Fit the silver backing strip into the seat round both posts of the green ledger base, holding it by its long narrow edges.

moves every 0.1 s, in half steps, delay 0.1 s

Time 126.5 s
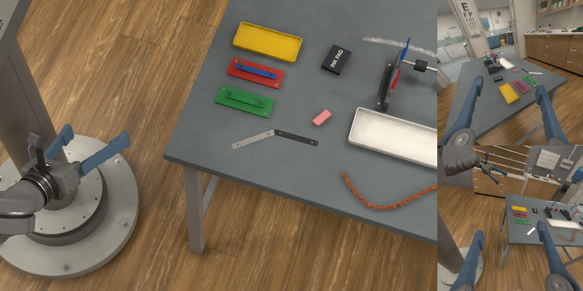C562 R441794411545539580588464468124e352826361 L486802545570524433429533438124e367822607

hold
Re489488490
Re471468474
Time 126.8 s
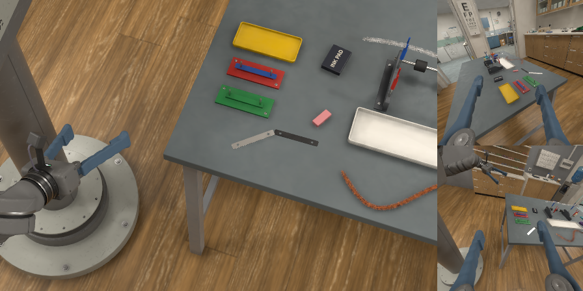C562 R441794411545539580588464468124e351826361 L486802545570524433429533438124e367822607

Re458450460
Re453440455
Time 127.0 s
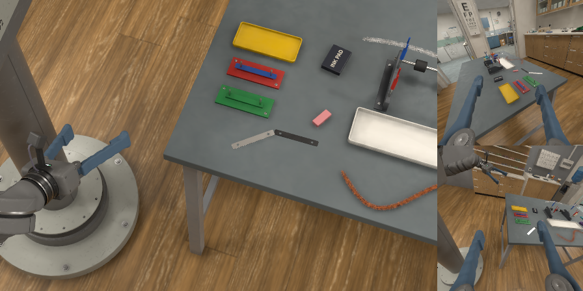C562 R441794411545539580588464469124e348822357 L486802545570524432429533438124e367822607

Re454434457
Re456432461
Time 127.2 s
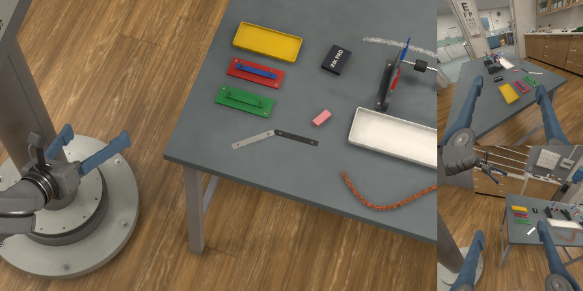C562 R441794411545539580588464469124e343816353 L486802545570524432429533438124e367822607

Re458430462
Re462428465
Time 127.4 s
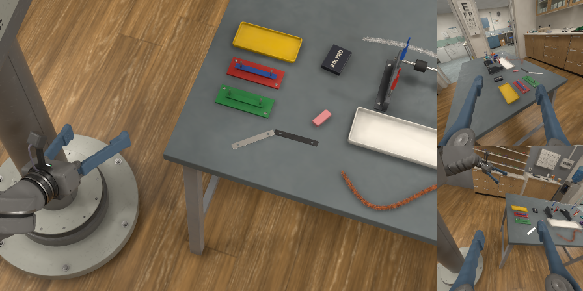C562 R441794411545539580588464469124e340809350 L486802545570524432429533438124e367822607

Re467426467
Re472426471
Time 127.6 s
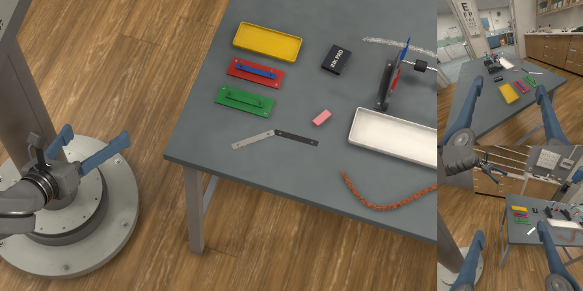C562 R441794411545539580588464469124e337802346 L486802545570524432429533438124e367822607

Re475428474
Re478430477
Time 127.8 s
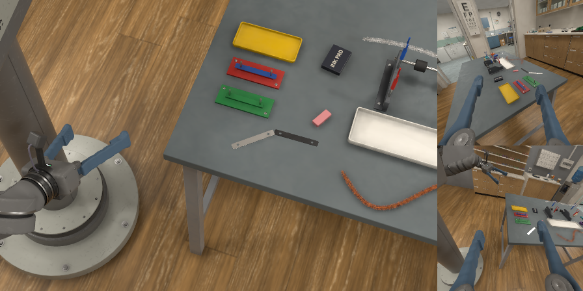C562 R441794411545539580588464468124e334795344 L486802545570524432429533438124e367822607

Re483432481
R508502503502500499460e494444483
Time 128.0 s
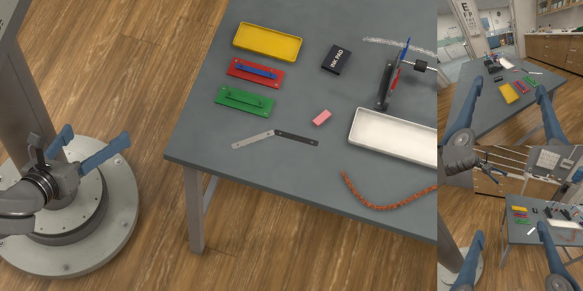C562 R441794411545539580588464468124e333789342 L486802545570524432429533438124e367822607

R529508506507498497460e519464483
R549516511513500494460e537474481
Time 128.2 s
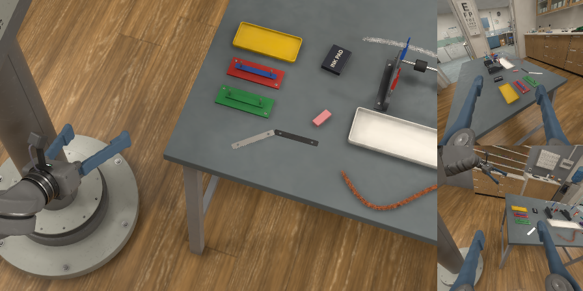C562 R443795411545538581588464468121e334785340 L486802545570524433429533438124e367822607

R562524511516502493460
R565530512517504494460
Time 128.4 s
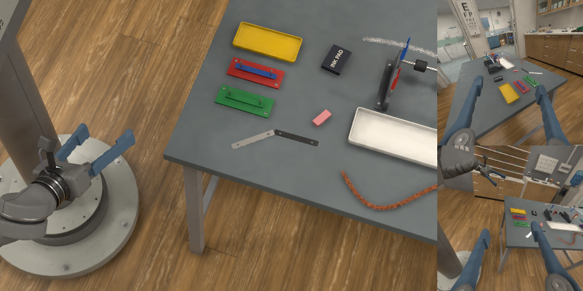C562 R449796412546533583587463467084e338783338 L486802545570524433429533438124e367822607

R567536511517506494460
R574544513520508495460
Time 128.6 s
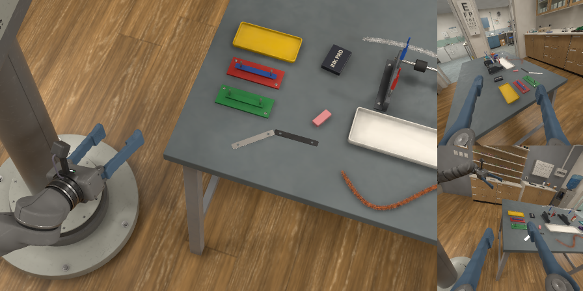C562 R456800414548526584586464463044e343781337 L486802545570524433429533438124e367822608

R580552516522512495460
R588560524524516496460
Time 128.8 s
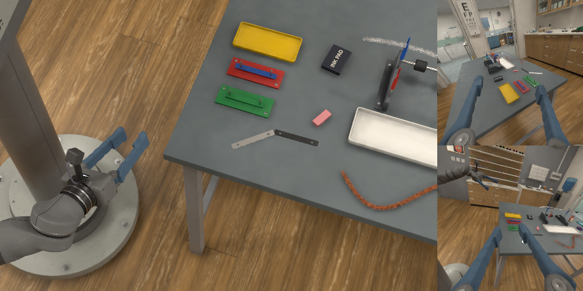C562 R463805415551519584583466457011e348789338 L486802545570524433429533438124e367822608

R594568532526520495500
R596572538527524497500
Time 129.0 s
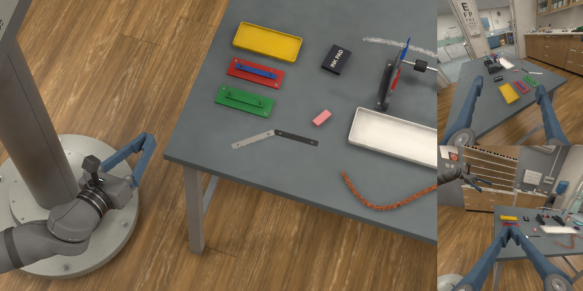C562 R470810417555513583581468451000e353801343 L486802545570524433429533438124e367822608

R595572540525528497500
R595566545524534500500
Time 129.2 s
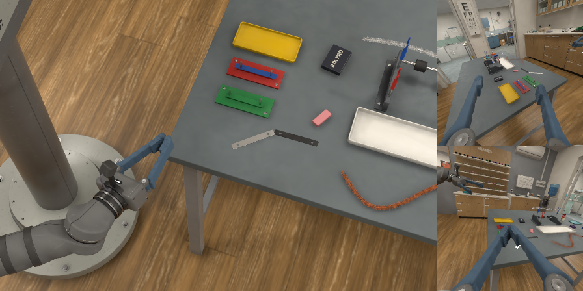C562 R479816420561506579577471443000e357813349 L486802545570524433429533438124e367822607

R597558548521538503500
R599552554518540510500
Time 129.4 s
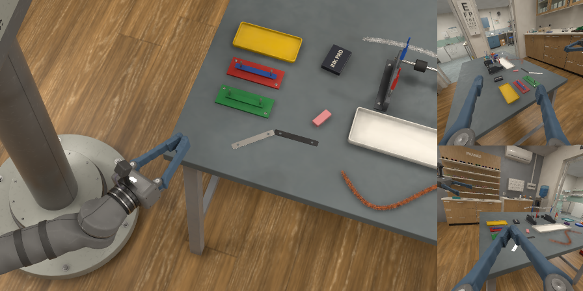C562 R490823425572500570568478430000e361821356 L486802545570524433429533438124e367822608

R600546560515540513500
R592538562509534516500
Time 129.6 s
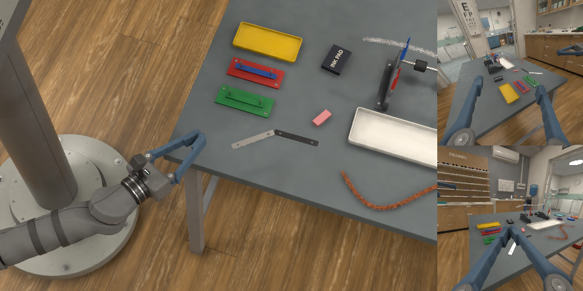C562 R499828431579501561560484422000e367825359 L486802545570524433429533438124e367822608

R578528555505528515500e621428462
R566526543503524516500e627410460
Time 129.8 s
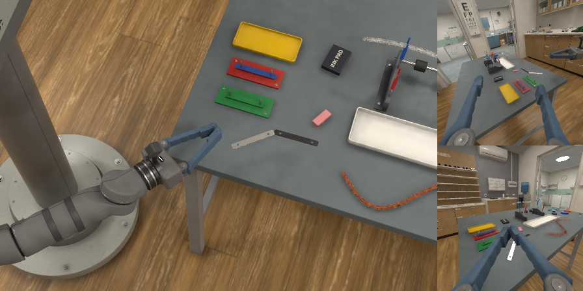C562 R506830436584503555555488417000e378821357 L486802545570524433429533438124e367822608

R564534539499522522500e631412480
R574540546496522530500e640416504
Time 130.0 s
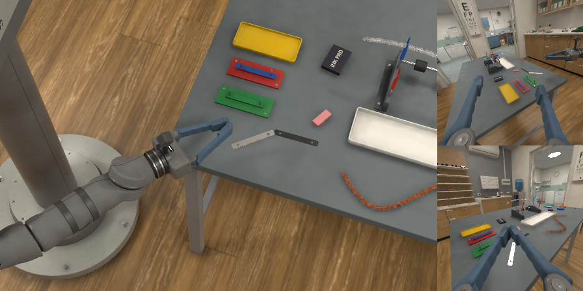C562 R510832438586507550551491414000e389813355 L486802545570524433429533438124e367822608

R579544548492520535500
R573548544489518538500
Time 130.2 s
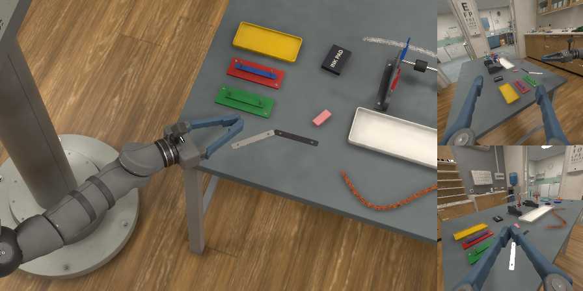C562 R517836443588516544546494411000e402807357 L486802545570524433429533438124e367822608

R563546537488516541500
R557544533487514543500
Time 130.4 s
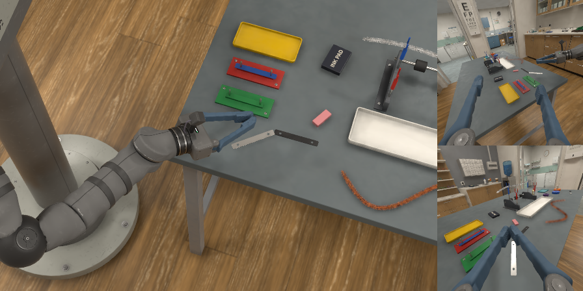C562 R524840446588528539542497409000e412801360 L486802545570524433429533438124e367822608

R549542530487512543500
R538540526486508542500
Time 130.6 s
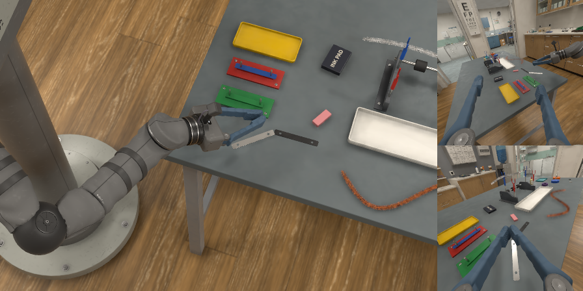C562 R529844449585540535538498408000e422794365 L486802545570524433429533438124e367822608

R528534522487506539500
R518524520490504531500
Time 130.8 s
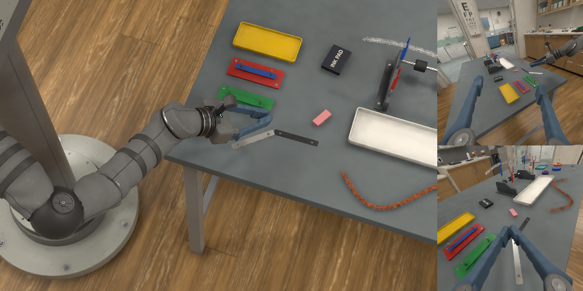C562 R532848451579553530537499407000e429786369 L486802545570524433429533438124e367822608

R509514516493502523500
hold
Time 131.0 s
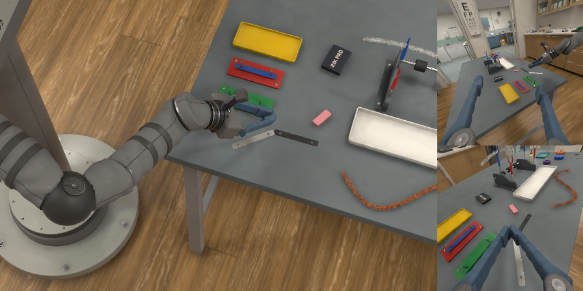C562 R533849452576558529536500407000e434781373 L486802545570524433429533438124e367822608

hold
hold
